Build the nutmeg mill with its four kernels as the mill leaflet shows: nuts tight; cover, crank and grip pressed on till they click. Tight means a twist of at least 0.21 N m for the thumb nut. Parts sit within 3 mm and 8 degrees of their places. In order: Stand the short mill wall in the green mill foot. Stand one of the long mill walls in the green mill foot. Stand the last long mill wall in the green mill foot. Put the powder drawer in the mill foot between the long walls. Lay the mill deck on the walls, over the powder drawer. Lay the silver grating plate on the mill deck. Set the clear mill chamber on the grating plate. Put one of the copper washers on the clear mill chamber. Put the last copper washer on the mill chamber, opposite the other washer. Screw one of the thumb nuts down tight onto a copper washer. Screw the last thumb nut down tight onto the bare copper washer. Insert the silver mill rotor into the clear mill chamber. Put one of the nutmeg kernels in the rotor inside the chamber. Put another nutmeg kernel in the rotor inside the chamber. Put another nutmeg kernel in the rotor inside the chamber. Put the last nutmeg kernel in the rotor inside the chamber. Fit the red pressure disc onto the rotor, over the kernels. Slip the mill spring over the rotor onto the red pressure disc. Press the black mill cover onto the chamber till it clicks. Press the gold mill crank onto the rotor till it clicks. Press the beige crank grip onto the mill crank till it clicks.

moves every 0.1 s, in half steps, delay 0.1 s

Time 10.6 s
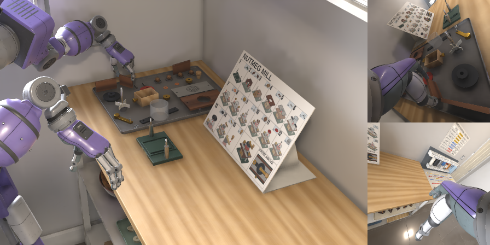C533 R452706515500600500593500465096t515488623i521606624m504606625r487607622e380688475 L446767751511598518414500551036t515488624i515420625m506456563r490458557e382719697

L500476500
hold
hold
hold
L512488474499504502500
L527474444497510503500
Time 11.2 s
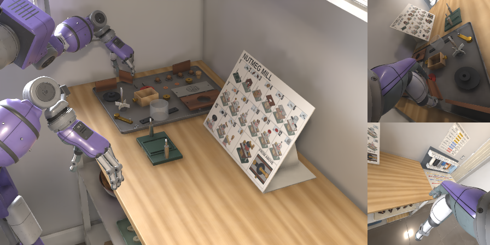C533 R452706515500600500593500465096t515488623i521606624m504606625r487607622e380688475 L446763750510598518414500551036t515488624i515420625m506455562r490457556e380718698

L542466418495516503500
L550464399493520504500
L552468393493520506500
L555472388491522506500t500485498
L556480385491522504500
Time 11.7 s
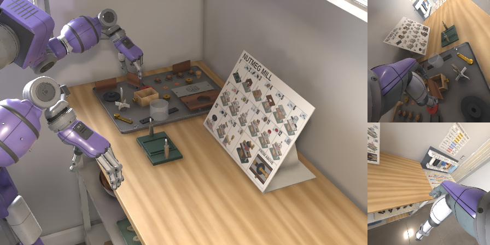C533 R452706515500600500593500464096t515488623i521606624m504606625r487607622e380688475 L458754725508599512423499564036t515488624i515420625m506455562r490457556e382721695

L558486383491522504500
L556496385491522506500
L558502385493522506500
L558510385493522506500
L558518385494522508500
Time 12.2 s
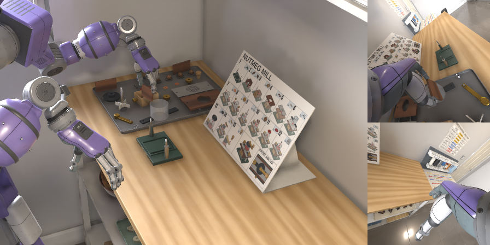C533 R452706515500600500593500464096t515488623i521606624m504606625r487607622e380688475 L474752694504600504438499579036t515488624i515420625m506455562r490457556e394723693

L558526385494522508500
L557532387493522506500e570512466
L553538395493520506500
L549540404493518506500
L539534425495514503500
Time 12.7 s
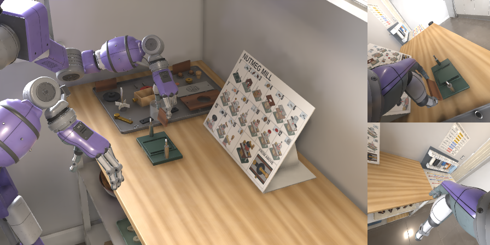C533 R452706515500600500593500464096t515488623i521606624m504606625r487607622e380688475 L488761664497600499455500589036t515488624i515420625m506455562r490457556e412725684

L528526448498510500500
L514514474
hold
hold
L500500500498500500500
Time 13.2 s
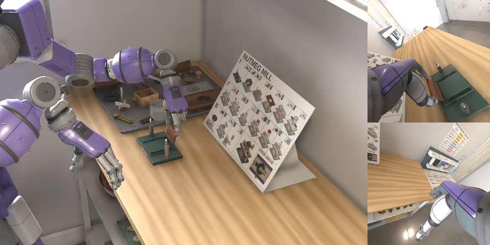C533 R452706515500600500593500465096t515488623i521606624m504606625r487607622e380688475 L493765654496600498460500592036t515488624i515420625m506455562r490457556e416726680

hold
hold
hold
L496506499498498499500
L493512498496498499500
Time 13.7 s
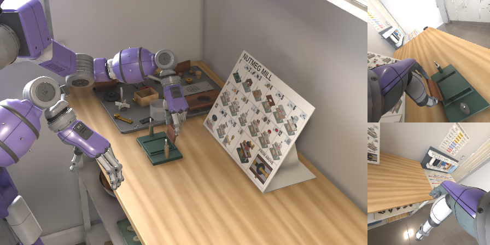C533 R452706515500600500593500465096t515488623i521606624m504606625r487607622e380689475 L493765654496600497460501592036t515488624i515420625m506455562r490457556e417726680

L496510499
L498506500
L500508500
L500508500
L500506500
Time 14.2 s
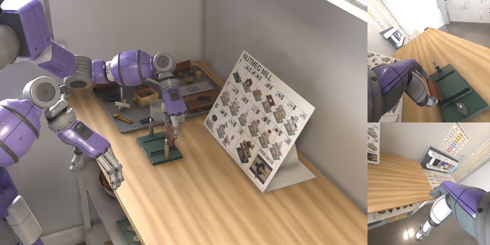C533 R452706515500600500593500464096t515488623i521606624m504606625r487607622e380689475 L492768654496600495460503592036t515488624i515420625m506455562r490457556e415727680

hold
L502502500
hold
L498500500502498493500
L495500497504500485500
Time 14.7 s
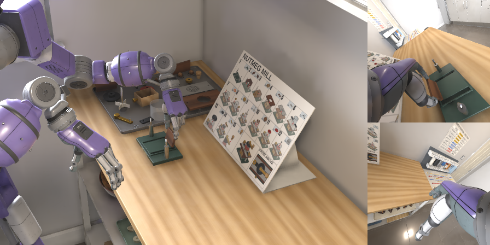C533 R452706515500600500593500464096t515488623i521606624m504606625r487607622e380688475 L492768654498600496459503591036t515488624i515420625m506455562r490457556e414728680

L488502495509500479500
L486504495511500477500
L486504495509500477500
L488504495509500479500
L493502498505500488500
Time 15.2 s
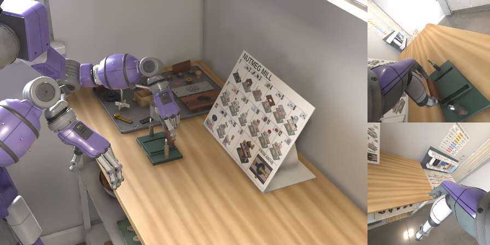C533 R452706515500600500593500465096t515488623i521606624m504606625r487607622e380689475 L490769653516599503460503592036t515488624i515420625m506455562r490457556e405731681

hold
hold
hold
hold
L500502498t500489499i501512499
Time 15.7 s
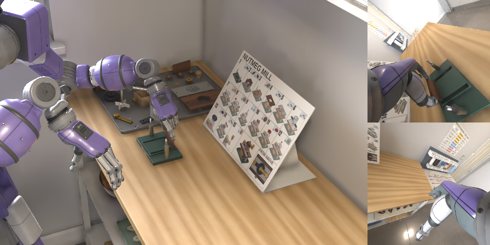C533 R452706515500600500593500464096t515488623i521606624m504606625r487607622e380688475 L490769653519598505460503592036t515488624i515420625m506455562r490457556e402732681

Lt500496500i500504500
L500502500t500501500i500499500
Li500499500
L500502500t500502500i500498500
Lt500502500i500498500
Lt500505500i500494500m500501502r500501502
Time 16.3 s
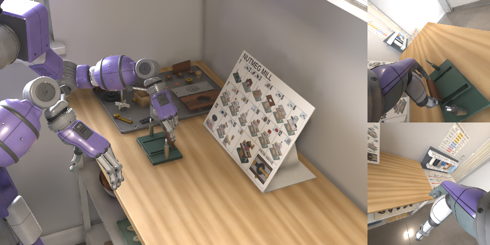C533 R452706515500600500593500465096t515488623i521606624m504606625r487607622e380689475 L490770652519598505460503592040t514491624i514417625m506455562r490457556e402732681

Lt501504500m500501506r500501505
Lr500501505
Lt501500500m500500506r500501506
L499484502i501500500m500500506r500501505
L497454505r500501504
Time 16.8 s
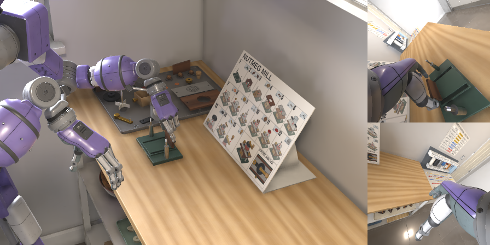C533 R452706515500600500593500465096t515488623i521606624m504606625r487607622e380689475 L490768653519598505460503592046t515495624i515412625m506456571r490459564e402732681

L485436524500490500500t499505500i500495500m500500503
L464434556502472500500t500511500i500489500e456492523
L446452581502458500500t500514500i500487500e428502518
L435468598500452500500i500491499e416504510
L432482603500448502500e416508500
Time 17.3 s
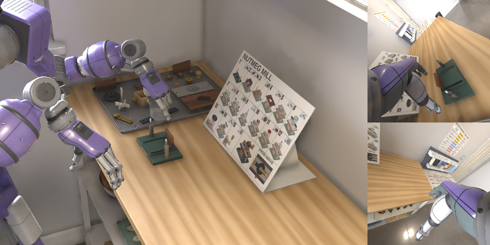C533 R452706515500600500593500465096t515488623i521606624m504606625r487607622e380689475 L479754669518598511437503578067t515509624i515398625m506456574r490460566e388730686

L433486605500440502500e419510489
L435492604500436502500
L433496607502436501500
L431504607503440503500
L432510609501444504500
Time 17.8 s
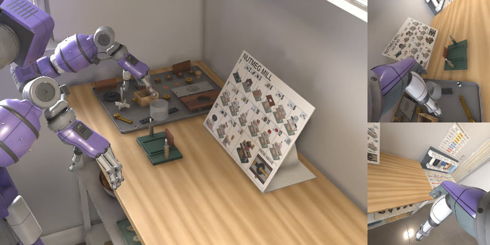C533 R452706515500600500593500465096t515488623i521606624m504606625r487607622e380688475 L460752698508598519405502531068t515509624i515397624m506456574r490460566e369733682

L433512607500448502500
L431516607502450501500e468506479
L430518608502452501500
L431520607500454502500
L435522604500458502500
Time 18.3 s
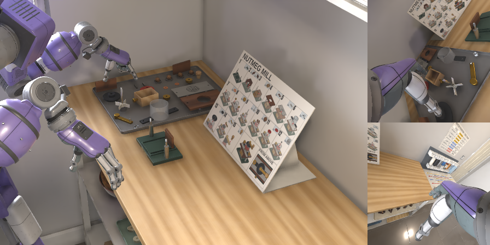C533 R452706515500600500593500465096t515488623i521606624m504606625r487607622e380688475 L442756727498598520401501486068t515509624i515397624m506456574r490460566e361733678

L436524602500460502500
L448520583502468501500
L460516563502476501500
L476510539502486501500
L490506517
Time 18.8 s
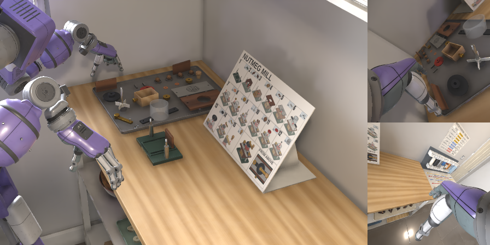C533 R452706515500600500593500465096t515488623i521606624m504606625r487607622e380688475 L429760747492598519408500461068t515509624i515397624m506456574r490460566e360732680

hold
L500500500500500500500
hold
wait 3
L497522505
L495540512500498500500
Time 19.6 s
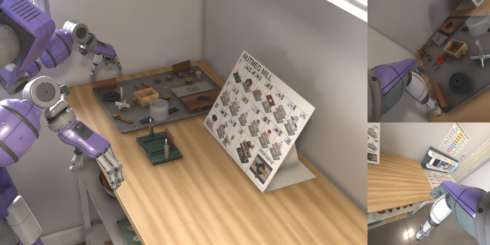C533 R452706515500600500593500465096t515488623i521606624m504606625r487607622e380688475 L428761747492598519408500460068t515509624i515397624m506456574r490460566e360732679

L494540510
L497532505t500496501i500505501
L499526502t500490501i500511501
L500524500t500492501i500507501
Li500505501m500500499r500500499
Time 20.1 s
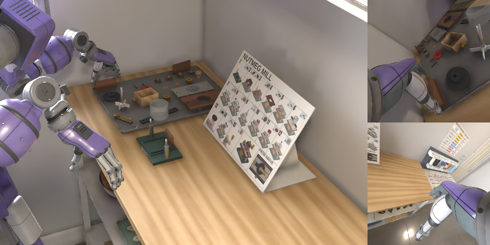C533 R452706515500600500593500465096t515488623i521606624m504606625r487607622e380688475 L427770749492598519409500460060t515505625i515403626m506456574r490460566e360733678

L500506500t500492501i500509501m500500497r500500497
Lt500487501i501515501
L500500500i501513501m500500497r500500497
Lt501485501i501513501m500500497r500500497
Lm500500497
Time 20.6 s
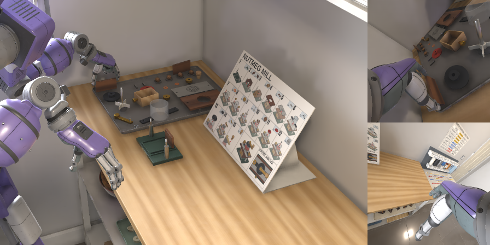C533 R452706515500600500593500465096t515488623i521606624m504606625r487607622e380688475 L427771749492598519409500459055t515501625i515407626m506456570r490460562e360733677

Lm500500497r500500497
Lt500486501m500500497
Lm500500497r500499497
hold
Lm500499497
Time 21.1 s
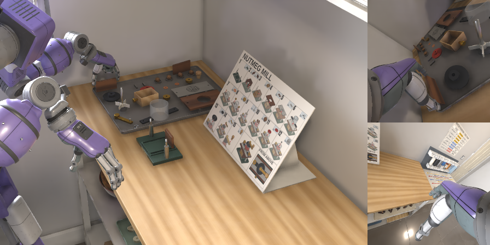C533 R452706515500600500593500465096t515488623i521606624m504606625r487607622e380688475 L427771749492598519409500459054t515501625i515407626m506456565r490459558e360733677

Lr500499499
L500498500
L500488500e504502499
L500474500
L502464500
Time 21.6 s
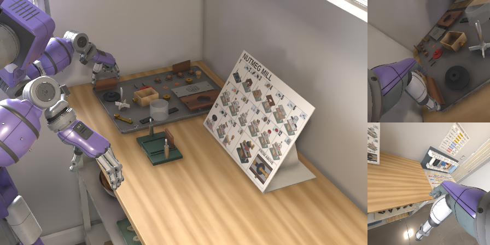C533 R452706515500600500593500465096t515488623i521606624m504606625r487607622e380688475 L427770749492598519409500460055t515501625i515407626m506455563r490458556e361734677

L500462500
L500476500
hold
hold
L500500500
L503498497500502500500
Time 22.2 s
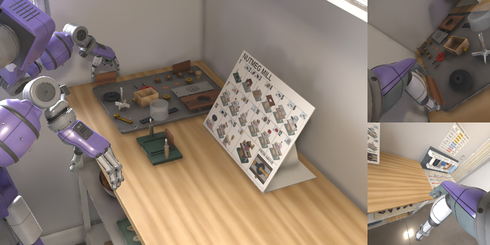C533 R452706515500600500593500465096t515488623i521606624m504606625r487607622e380688475 L427764749492598519409500459055t515501625i515407626m506455563r490458556e360732679

L520492483502516500500
L541486465504532499500
L558480449506548499500
L569474438506558499500
L572474433506564499500
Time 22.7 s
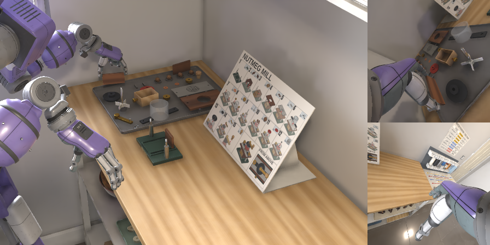C533 R452706515500600500593500464096t515488623i521606624m504606625r487607622e380688475 L439759739499597524400502491055t515501625i515407626m506455563r490458556e361730682

L572474431506568499500e523484527
L564476433506566499500
L560478434506566499500
L554480435506568499500
L550480436505566497500
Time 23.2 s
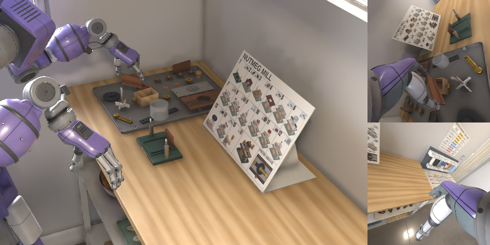C533 R452706515500600500593500464096t515488623i521606624m504606625r487607622e380688475 L457753721517595526414501552055t515501625i515407626m506455563r490458556e368725690

L546480437505566497500t502486501i500513501r499499499
L541484441506566499500
L536486444506566499500
L532486445505566497500
L526488448501564494500t499486501
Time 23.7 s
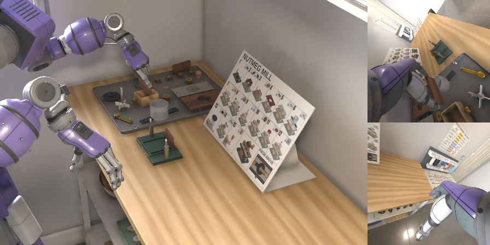C533 R452706515500600500593500465096t515488623i521606624m504606625r487607622e380688475 L469748704533593516461498592055t517501625i515407626m506455563r489457555e380718698

L521490452498564492500
L517490453498566492500
L513490454498566492500
L509492453499566494500
L509494451499564494500
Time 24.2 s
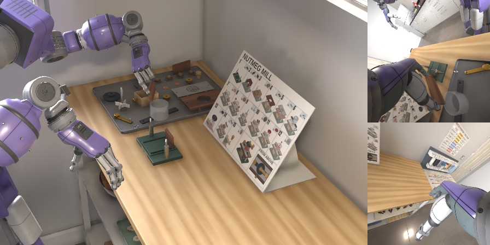C533 R452706515500600500593500464096t515488623i521606624m504606625r487607622e380688475 L474746690541591491522499598055t516501625i515407626m506455563r489457555e393712701

L508494440498566492500
L506494433498564492500e549468507
L506498431498566492500e553456508
L507504435498566492500e560460500
L507512443498564492500e561472489
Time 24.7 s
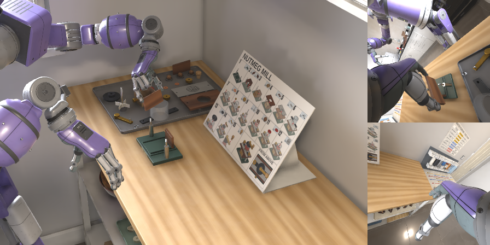C533 R452705515500600500593500464096t515488623i521606624m504606625r487607622e380688475 L475745671534587466575497566055t516501625i515407626m506455563r489457555e408703702

L507528451499558494500e560480483
L505558460499536496500e538508478
L502588467500512498500e516538473
L501586477
L500562492
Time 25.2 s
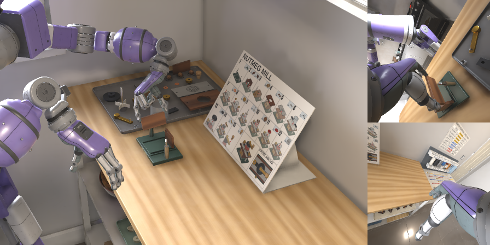C533 R452706515500600500593500465096t515488623i521606624m504606625r487607622e380688475 L476761661525586456590495542055t516501625i515407626m506455563r489457555e417707696

L500532498
L498510500
hold
hold
hold
hold
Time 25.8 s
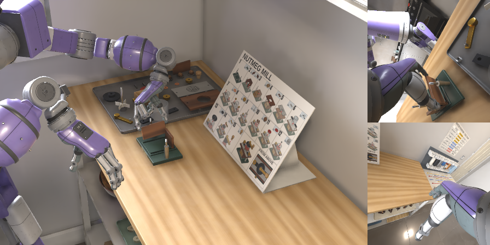C533 R452706515500600500593500465096t515488623i521606624m504606625r487607622e380688475 L476765661526586457590495543055t516501625i515407626m506455563r489457555e417709695

hold
L502504500500502500500
L502508500500504498500t499486501i501513501
L501510498
L500508498
L500506500
L500506500
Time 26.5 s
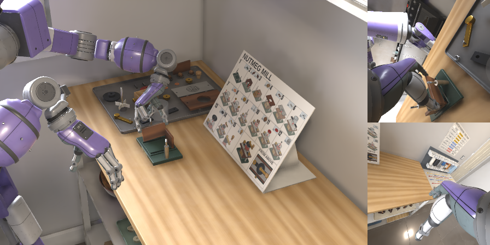C533 R452706515500600500593500464096t515488623i521606624m504606625r487607622e380688475 L476767660526586456591494541055t515501625i515407626m506455563r489457555e417710694

L500506500
hold
L500502502
L499502502502502501500
L500500498507502504500
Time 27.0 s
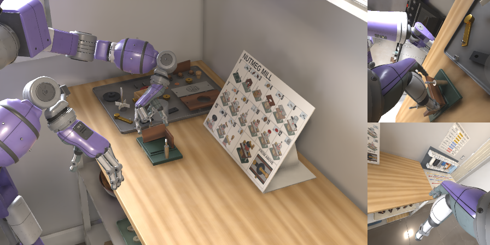C533 R452706515500600500593500465096t515488623i521606624m504606625r487607622e380688475 L476768661526586456591494541055t515501625i515407626m506455563r489457555e418710693

L502498493514502507500
L503498489523500509500
L504500485528500512500
L506502482528500514500
L508502484527500516500e537500473
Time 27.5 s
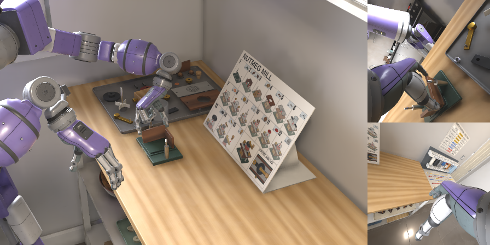C533 R452706515500600500593500464096t515488623i521606624m504606625r487607622e380688475 L477769659518594472592494539055t515501625i515407626m506455563r489457555e424710689

L508504490516500515500e535496475
L507504496505500513500e529496476
L504502499500500508500e517498486
L502500500
hold
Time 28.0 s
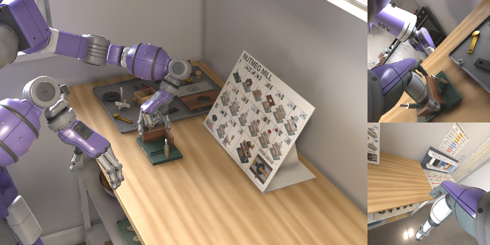C533 R452706515500600500593500465096t515488623i521606624m504606625r487607622e380688475 L478769657507598482592501539055t515501625i515407626m506455563r489457555e430709685

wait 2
L500502500500500500500t500489501i500510501
Lt500496500i500503500
L500502500t500501500i500499500
Lt500501500i500499500
Lt500502500i500499500
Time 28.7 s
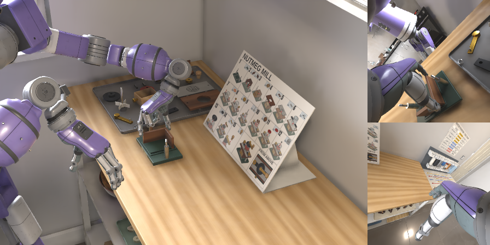C533 R452706515500600500593500465096t515488623i521606624m504606625r487607622e380688475 L478770657507598482592500539057t515502625i515405626m506455563r489457555e429710685

Lt500502500i500498500
hold
Li500498500m500501502r500501502
Lt500501500i501498500m500501506r501502506
L500484500t500502500i501498500r501503507e503482512
